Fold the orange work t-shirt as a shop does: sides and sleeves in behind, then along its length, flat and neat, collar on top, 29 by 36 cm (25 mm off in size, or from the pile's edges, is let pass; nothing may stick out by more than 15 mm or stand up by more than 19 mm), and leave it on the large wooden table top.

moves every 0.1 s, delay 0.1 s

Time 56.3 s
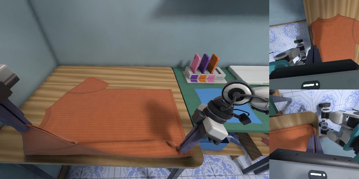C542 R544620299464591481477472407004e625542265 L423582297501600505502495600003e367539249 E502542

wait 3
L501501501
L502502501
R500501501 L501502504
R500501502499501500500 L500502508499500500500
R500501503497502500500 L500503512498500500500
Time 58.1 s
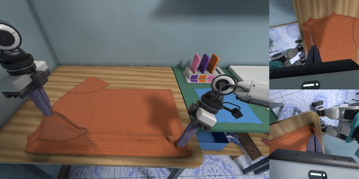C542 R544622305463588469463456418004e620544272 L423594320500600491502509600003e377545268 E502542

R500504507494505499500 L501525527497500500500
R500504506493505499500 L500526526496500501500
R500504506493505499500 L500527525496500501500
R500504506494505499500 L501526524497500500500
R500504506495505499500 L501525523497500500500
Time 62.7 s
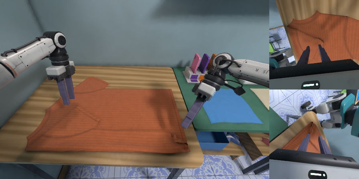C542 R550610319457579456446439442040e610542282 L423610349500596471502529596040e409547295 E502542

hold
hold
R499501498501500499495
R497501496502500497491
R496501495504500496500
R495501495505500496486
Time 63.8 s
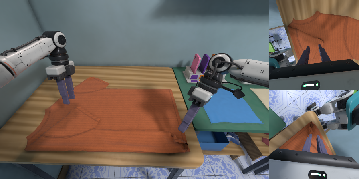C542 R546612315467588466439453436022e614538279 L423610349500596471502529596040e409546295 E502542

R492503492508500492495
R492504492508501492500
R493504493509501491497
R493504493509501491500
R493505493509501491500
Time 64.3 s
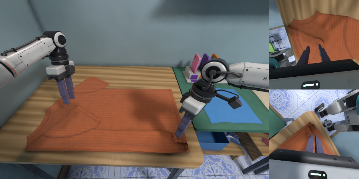C542 R542614310484597484431477431008e613533280 L423610349500596471502529596040e409547295 E502542

R494506494509501491500
R494506494509501491492
R495506495508500491500
R495506495507500492500
R494509495506501494500
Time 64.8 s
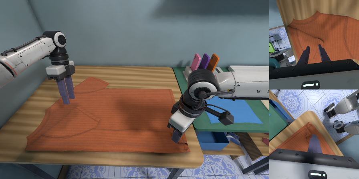C542 R539617307499600499429499430000e608530284 L423610349500596471502529596040e409547295 E502542

R495513495505501495500e485498510
R497516496504500495500e485501510
R498516497504500496500
R499515498
R500514500501500499500
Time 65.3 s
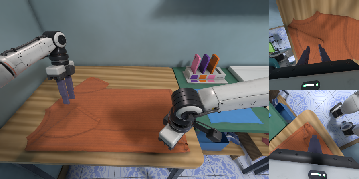C542 R537624305509599509428513431000e600530289 L423610349500596471502529596040e409546295 E502542

R500513500
R500511500
R501506501
R503502503
R504500504499500501500
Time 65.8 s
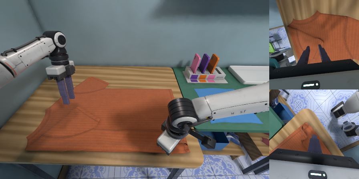C542 R537630305510599510429514431000e598534290 L423610349500596471502529596040e409547295 E502542

R505500505
R505500506
R506500506499500501500
R507500506
R508500507499500501500
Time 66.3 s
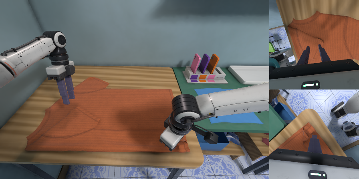C542 R539630307509599508428512431000e601534288 L423610349500596471502529596040e409547295 E502542

R509500508499500501500
R509500509
R510500509499500501500
R510501509499500502500
R510501509499500502500
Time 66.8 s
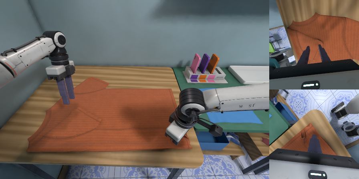C542 R544630312507600506428509431000e605534286 L423610349500596471502529596040e409547295 E502542

R510500509
R510500510499500501500
R510500511499500501500
R510501509499500501500
R510500509499500501500
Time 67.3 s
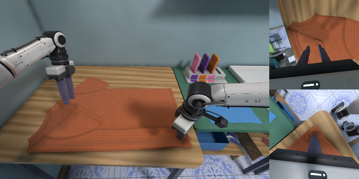C542 R550631318504600504428506431000e609535283 L423610349500596471502529596040e409547295 E502542

R510500509499500501500
R509500509499500501500
R508501509499500501500
R508501508499500501500
R507500506
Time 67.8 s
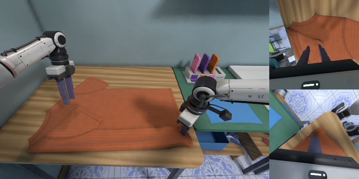C542 R555631322502600502428503431000e611535282 L423610349500596471502529596040e409547295 E502542

R507500506500500501500
R506501506499500501500
R505501505
R504500504
R504499503
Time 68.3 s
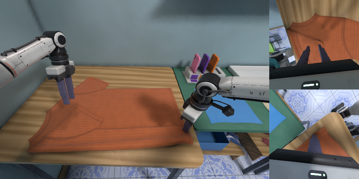C542 R558631326500600500428500431000e612536281 L423610349500596471502529596040e409547295 E502542

R503497502
R502493502e502493498
R501488502e502491498
R502485502e503492497
R502483502e502491497
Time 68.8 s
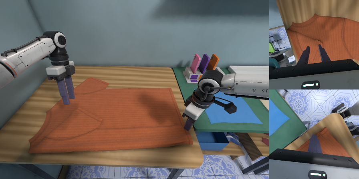C542 R559628327500600500428501431000e612535280 L423611349500596471502529596040e409547295 E502542

R502482502
R502482502
R502484502
R502488502
R502491502
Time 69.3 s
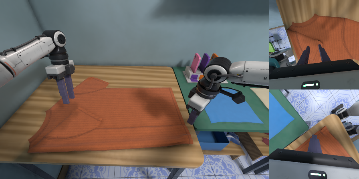C542 R561618328501600500428501431000e613529279 L423609349500596471502529596040e409546295 E502542

R501495501
hold
hold
hold
R499500496
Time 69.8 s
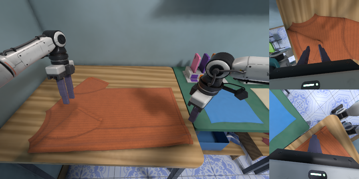C542 R561615328501600500428501431000e613528278 L423609349500596471502529596040e409546295 E502542

R497500492
R496501489
R496502487
R495503485499500501500
R495504485
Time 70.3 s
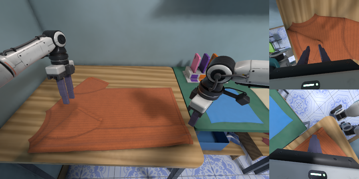C542 R559616323501600500428501431000e615528277 L423609349500596471502529596040e409546295 E502542

R495506484
R495507484500501500500
R495509486
R495511487
R496514489
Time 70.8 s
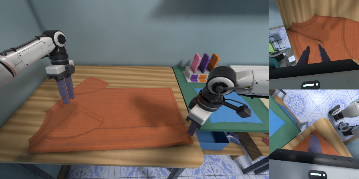C542 R557620315500600500427500431000e617530276 L423609349500596471502529596040e409546295 E502542

R497516492
R498515495
R499513498
R500510500
R500508500
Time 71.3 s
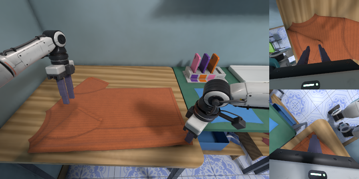C542 R556627312500600500427500431000e616533276 L423609349500596471502529596040e409546295 E502542

hold
R500502500
hold
R500500500
hold
R500500500
R500501500
hold
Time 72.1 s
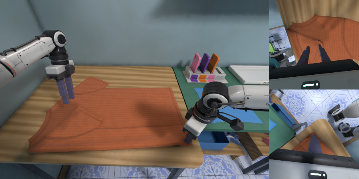C542 R555629312500600500427500431000e616534277 L423609349500596471502529596040e409546295 E502542

R500501500
R500501500
R500501500
R500501500
R500501499
R500501497
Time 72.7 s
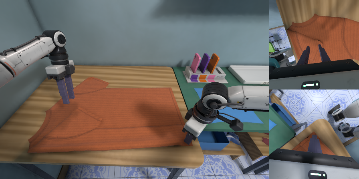C542 R555630312500600500427500431000e616535277 L423609349500596471502529596040e409546295 E502542

R500501496
R500501495
R500501494
R499501494
R499501493
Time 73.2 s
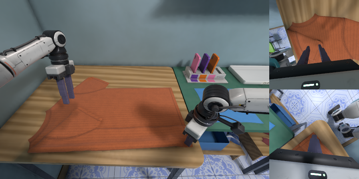C542 R555630309500600500427500431000e617535276 L423609349500596471502529596040e409546295 E502542

R500502493
R500502494
R500502494
R500503494
R500502495
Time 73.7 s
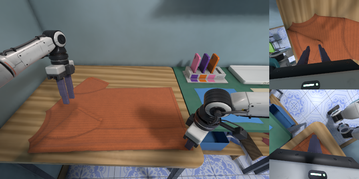C542 R555631306500600500427500431000e618535275 L423609349500596471502529596040e409546295 E502542

R500502496
R500502497
hold
hold
hold
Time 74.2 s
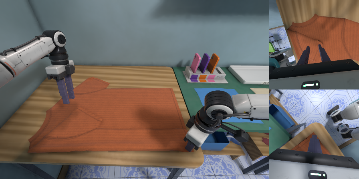C542 R555631305500600500427500431000e618535275 L423609349500596471502529596040e409546295 E502542

R500495499
R500488499
R500482501
R500480502500499500512
R499481505500498500500
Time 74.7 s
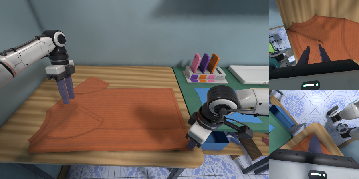C542 R555625305500600500428500431000e619533274 L423609349500596471502529596040e409546295 E502542

R496484508499497500519
R492485513499496500500e491489509
R487486519500495500507
R482487525500494500500
R479489529500494500508
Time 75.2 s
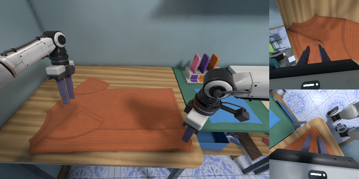C542 R550617312500600499433499426026e615529277 L423610349500596471502529596040e409546295 E502542

R477491531500494500500
R477492530500494500500
R477494529501495500500
R478496527501495500500
R478497526500495500500
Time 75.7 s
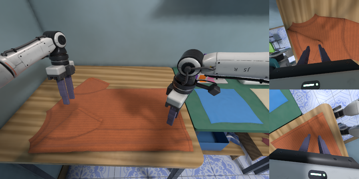C542 R538612328500600499441499419034e601528288 L423610349499596471502529596040e409547295 E502542

R477497525501496500500
R478497524501496500500
R479498523501496500500
R480499521501496501500
R481499519501497501500
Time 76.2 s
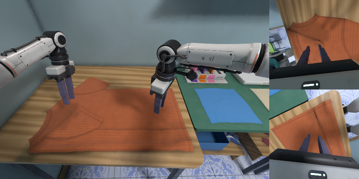C542 R525611342500600499449499414034e582531296 L423610349499596471502529596040e409547295 E502542

R483499517501497500500
R485499515501497500500
R488500512
R490500509500499500500
R494500505
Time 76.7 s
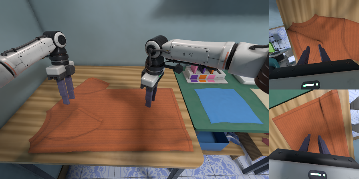C542 R517611349500600499452499412034e572532298 L423610349499596471502529596040e409547295 E502542

hold
R501500501501500500500
hold
hold
hold
B504500500
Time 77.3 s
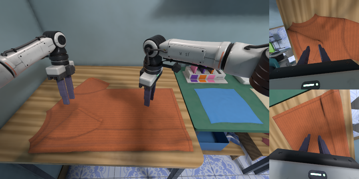C542 R516611350500600499453499412034e570533299 L423610349500596471502529596040e409547295 E502542

B516500500
B531500500
B544500500
B551500500
B552500500
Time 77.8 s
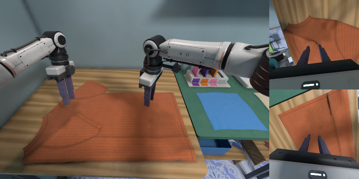C542 R516611350500600500453500412034e570533299 L423610350500596471502529596040e409547296 E502542

B545500500
B533500500
B517500500
B504500495
B498500481
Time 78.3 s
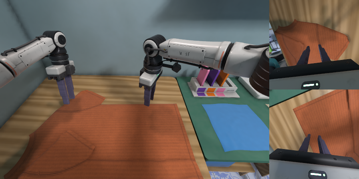C542 R516611350500600499453499412034e570533298 L423610349500595470502530595040e410546295 E502542

R501499499 B498500463
L502501501 B499500448
R502501501 L502501501 B500500441
B501500440
L500499500 B501500447
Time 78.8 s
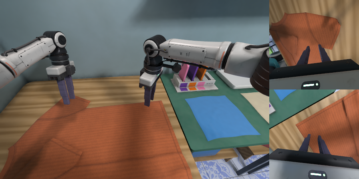C542 R517611350500600499453499412034e572533297 L424610350500596471502529596040e412547298 E502542

B501500459
L499500500 B500500476
L498500499
R498500499
R498500500
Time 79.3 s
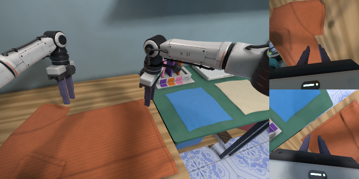C542 R517611350500600499453499412034e570533299 L424610349499596471502529596040e409546296 E502542

hold
L500500500
hold
hold
hold
E507505
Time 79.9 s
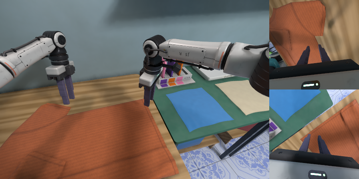C542 R516611350500600499453499412034e570533299 L423610349500596471502529596040e409547295 E502542

E529520
E559541
E583557
E590561
E574550
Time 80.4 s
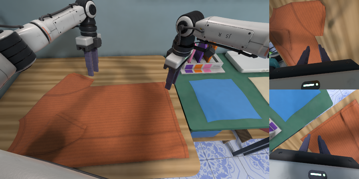C552 R546607344500600499432499427034e585529281 L456606367492596472526529592040e429543318 E517552

hold
hold
hold
hold
hold
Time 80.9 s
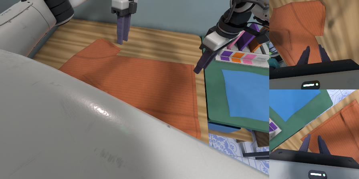C560 R569605335500600499419499442034e594527265 L485604376487596474544529585040e448540333 E529560

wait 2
R500500503 L497500502501499500500
R500500505501500501500 L493500504502498499500
R500501507502500501500 L489501506502498499500
R500501509502500501500 L487501508502498499500
R500502511502500502500 L486501509503497499500
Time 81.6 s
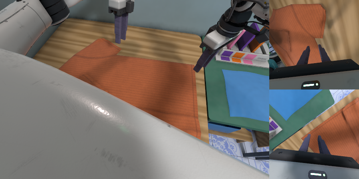C560 R569605337499600501419499442034e593527266 L482604378488596476542527587040e445541334 E529560

R501502512503500502500 L484501510504496498500
R501503513503500502500 L483501512504496498500
R501504514503499502500 L482502513504496498497
R501505514504499502500 L481503514505495498500
R500506514504500502500 L480503515505495498500
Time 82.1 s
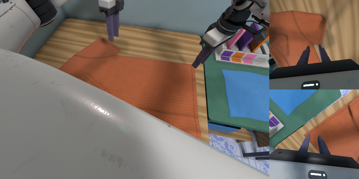C560 R569606344494600506419499441034e590530268 L472605384493598483536519591040e437541333 E529560

R501506514504500502500 L480503516505495498500
R502507513504500502500 L480504516505495498500
R502508512504500502500 L481504516505495498500
R501508512504500502500 L482504516505495498500
R501508511503500502500 L483506515505495499500
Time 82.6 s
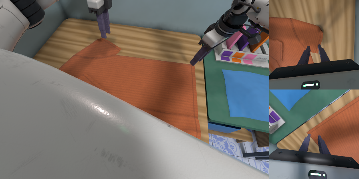C560 R570611352490599514419500441034e587535269 L460607393499600493527508596037e428542331 E529560

R501509509502500501500 L484509514504495500500
R501511508502500501500 L486511513503495500500
R502511507502500501500 L488511513502496499500
R502511506502500501500 L489510512502496499500
R501509505 L491509510503497500500
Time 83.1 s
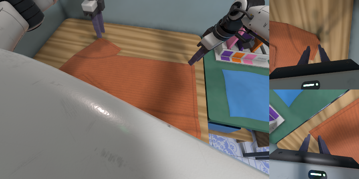C560 R570616356488598516419500441034e584538271 L453612400500600497519503598037e427543331 E529560

R501508504501500500500 L493508508502497500500
R501506503501500500500 L494506506501498500500
L497503503501499500500
hold
R500500500 L500500500
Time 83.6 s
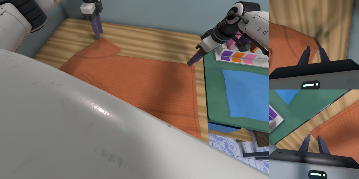C560 R571619358487598518419500441034e582541271 L450615403500600500515500599037e428544331 E529560

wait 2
R500501500 L500500501500499500500
L500501502500498500500
R500502501 L501502503500498500500
R500504501 L500503503500497500500
R499504500 L499504503500496500500
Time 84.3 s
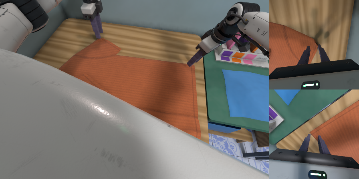C560 R571619358487598518419500441034e581541272 L450616404500600500513500599037e430544331 E529560

R500504500 L500505503500496501500
R501505501 L500506502500495501500
R501505501500500501500 L500508502500495500500
R500504501 L500509501500497500500
R500504501 L500509501
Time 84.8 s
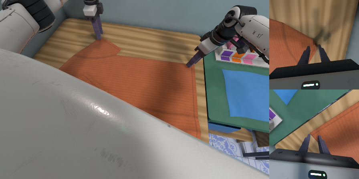C560 R571622358486597518419500441034e579543272 L450619405500600500504500600037e434545332 E529560

R500504500 L499510500501499500500
R500504500 L500510500
R500503500 L500508500500500500500
R500502500 L501506500
L501504500
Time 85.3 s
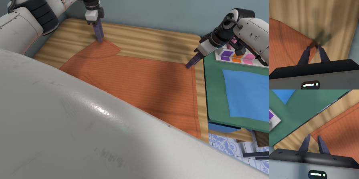C560 R571624358486597518419500441034e578544272 L450624405500600500503500600037e436547332 E529560

hold
L499500500
hold
hold
hold
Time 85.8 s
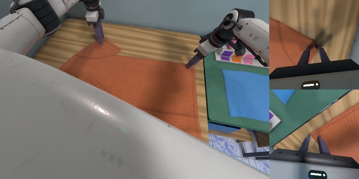C560 R571624358486597518419500441034e578544272 L450625405500600500503500600037e436547332 E529560

R500501501 L500501500
hold
R499501500 L500502500
R499501500 L500502500
R500502500 L500502500
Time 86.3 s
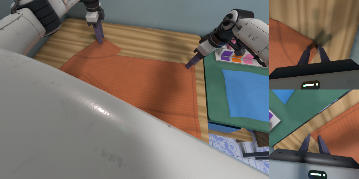C560 R571625359486597518419500441034e577545273 L450626405500600500503500600037e437548332 E529560

L500502500
L500502500
R500501500
R500502501500500500494 L500502500500500500495
hold
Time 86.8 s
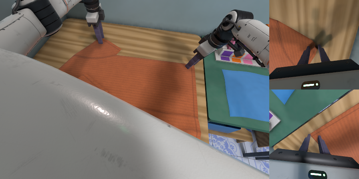C560 R571625359486597518419500441034e577545273 L450626405500600500503500600037e437548332 E529560

L500503500
R500502500
hold
hold
R499503500500500500495 L500503500500500500494
